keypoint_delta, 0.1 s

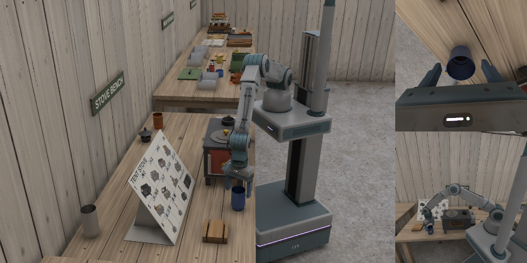R 149 880 1278, 0 100 1, -81 0 59, 84. Base. Camera 1625, -1 43 90, 100 2 0

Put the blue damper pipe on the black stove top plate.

R501518501499500500499500500
